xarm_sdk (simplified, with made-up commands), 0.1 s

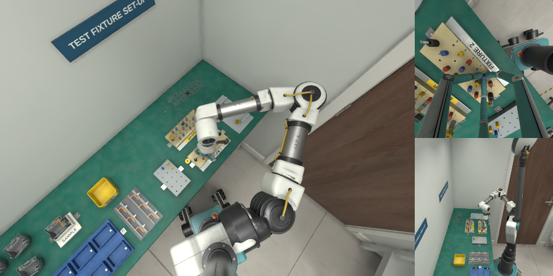R 387 -133 35, 0 1 -100, -66 75 1, 8, tips 0 -10 199, 9 6 199, -9 5 199. Base. Camera 152 -30 937, 33 -15 -93, -42 -91 0
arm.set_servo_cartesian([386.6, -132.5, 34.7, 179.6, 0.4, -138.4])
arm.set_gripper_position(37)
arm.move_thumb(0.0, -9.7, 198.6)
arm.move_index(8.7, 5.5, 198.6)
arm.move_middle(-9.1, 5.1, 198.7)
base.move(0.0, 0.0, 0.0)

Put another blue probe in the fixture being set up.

arm.set_servo_cartesian([387.1, -132.7, 33.9, 179.5, 0.3, -138.5])
arm.set_gripper_position(48)
arm.move_thumb(0.0, -11.6, 198.6)
arm.move_index(10.1, 6.3, 198.8)
arm.move_middle(-10.4, 5.7, 198.8)
base.move(-0.1, 0.2, 0.0)
